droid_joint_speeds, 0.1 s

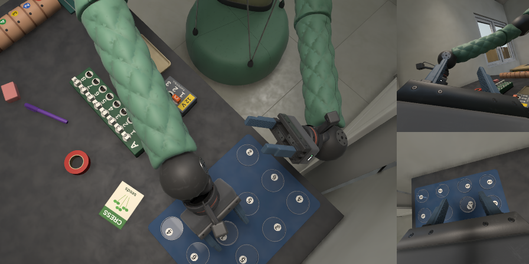R joints 65 8 -80 49 85 -42 154, 1032 120 109, 32 54 -78, 84 -53 -3, 72. L joints 19 -6 15 76 110 -84 61, 836 131 209, 27 -81 51, -75 -51 -41, 72. Torso joints 847. Camera 1072 61 881, -30 -7 -95, -24 97 0

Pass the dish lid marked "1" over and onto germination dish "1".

[0.00, 0.00, 0.00, 0.01, 0.00, 0.00, 0.01, 0.35, 0.00, 0.00, 0.00, 0.00, 0.00, 0.00, 0.00, 0.35, 0.001]
